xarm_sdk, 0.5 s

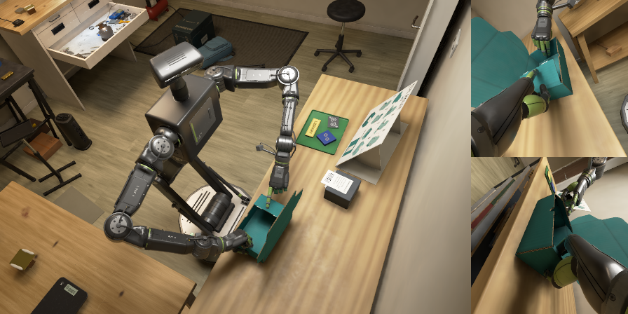R 444 -312 892, 54 7 -84, 21 96 21, 2, tips 10 30 123, 24 46 124, 7 49 126, -10 43 55, -22 41 50. L 440 -44 922, 0 -5 -100, -20 98 -5, 0, tips 28 -83 87, 23 -149 89, 5 -40 64, -10 -38 58, -21 -38 54. Base. Camera 751 -705 2138, -36 49 -79, 87 47 -11
right.set_servo_cartesian([443.8, -311.9, 891.7, 166.0, 30.0, 160.6])
right.set_gripper_position(18)
right.move_thumb(9.6, 30.4, 122.8)
right.move_index(23.6, 45.8, 124.2)
right.move_middle(7.0, 48.9, 126.3)
right.move_ring(-10.0, 43.4, 54.9)
right.move_little(-21.9, 41.3, 50.3)
left.set_servo_cartesian([440.1, -44.4, 921.8, -177.2, -0.5, -168.2])
left.set_gripper_position(0)
left.move_thumb(27.8, -83.2, 87.4)
left.move_index(23.4, -149.1, 89.2)
left.move_middle(5.0, -40.2, 64.1)
left.move_ring(-10.2, -37.8, 58.4)
left.move_little(-21.0, -37.7, 54.2)
base.move(0.0, 0.0, 0.0)

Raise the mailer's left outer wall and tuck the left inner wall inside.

right.set_servo_cartesian([442.2, -312.9, 877.9, 166.5, 29.2, 161.1])
right.set_gripper_position(0)
right.move_thumb(18.3, 63.4, 108.1)
right.move_index(16.9, 28.7, 114.5)
right.move_middle(3.0, 27.6, 112.5)
right.move_ring(-10.0, 42.7, 56.1)
right.move_little(-21.5, 41.4, 50.5)
left.set_servo_cartesian([439.8, -51.6, 910.1, -177.5, -0.6, -168.1])
left.move_thumb(28.5, -82.8, 88.1)
left.move_index(34.5, -138.7, 101.1)
left.move_middle(5.0, -40.3, 64.1)
left.move_ring(-10.4, -37.8, 58.2)
left.move_little(-20.4, -37.7, 54.3)
